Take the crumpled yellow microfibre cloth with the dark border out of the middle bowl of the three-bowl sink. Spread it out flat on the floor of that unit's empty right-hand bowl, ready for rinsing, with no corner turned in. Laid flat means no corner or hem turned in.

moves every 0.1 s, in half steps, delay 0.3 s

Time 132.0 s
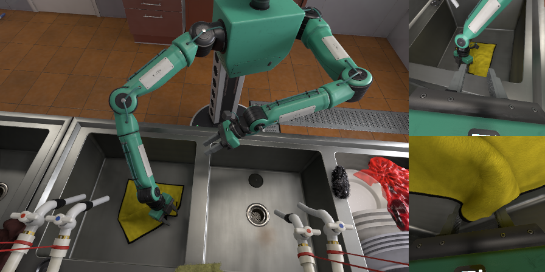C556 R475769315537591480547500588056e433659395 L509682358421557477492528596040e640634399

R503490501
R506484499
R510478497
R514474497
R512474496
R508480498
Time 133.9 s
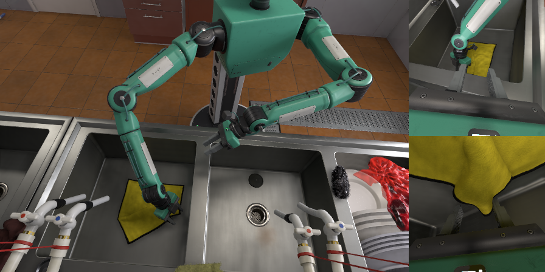C556 R481764315537591480546500589056e433656394 L509682358421557477492528596040e640634399

R510492506502500499460
R518486509502500499460
R515488508500500500460
R506492503498500501475
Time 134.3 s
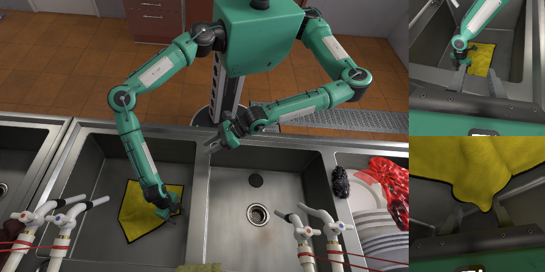C556 R482764315537591480546500589056e433656394 L509682358421557477492528596040e640634399

R501496502
hold
hold
hold
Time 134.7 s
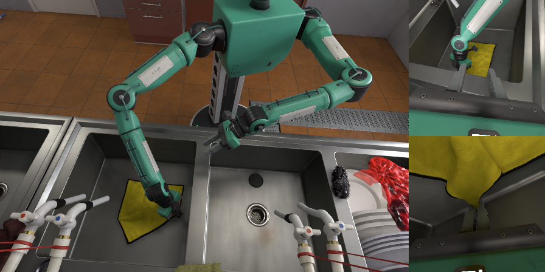C556 R484762316538591480546500589004e433655394 L509682358421557477492528596040e640634399

R496482497500502500500
R491466491499506498500
R483446484497508499500e490476503
R479436482496508500500
R477428478496510500500
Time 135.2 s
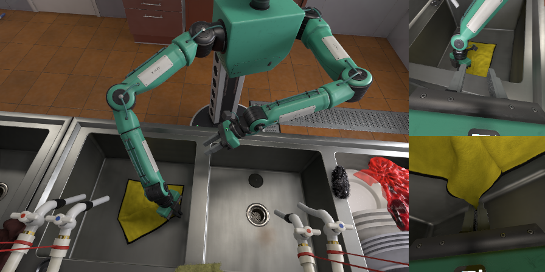C556 R484760315538591480547500588004e432655394 L509682358421557477492528596040e640634399

R476432481497510499500
R481442485497508499500
R487456489497506499500
R495476496
